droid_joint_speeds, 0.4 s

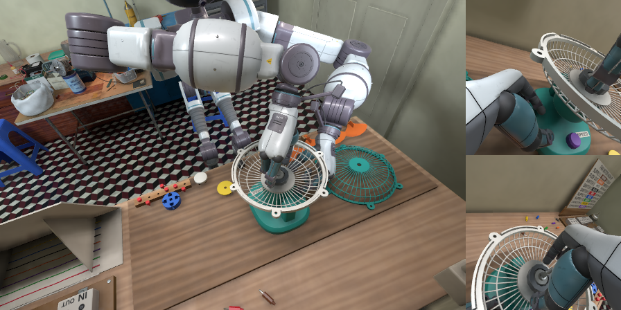R joints 153 15 -112 89 85 -98 122, 815 -1 979, 0 -1 -100, 58 -81 0, 40, tips 20 16 153, 22 99 155, 9 53 87. L joints 99 52 -65 107 77 -42 71, 791 67 859, -10 -80 -60, -99 1 15, 18, tips 21 -31 153, 22 -85 155, 9 -54 93. Torso joints 272. Base. Camera 1143 -180 1454, -67 14 -73, 35 93 -13

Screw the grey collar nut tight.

[-0.04, 0.49, 0.12, 0.41, -0.34, 1.02, -1.63, 0.66, 0.000, 0.000, 0.000, 0.000, 0.000, 0.000, 0.000, 0.003, 0.010, 0.00, 0.00, 0.00, 0.00, 0.00, 0.00, 0.00, 0.78, 0.000, 0.000, 0.000, 0.000, 0.000, 0.000, 0.000, 0.000, 0.000, 0.000, 0.000, 0.000, 0.000]
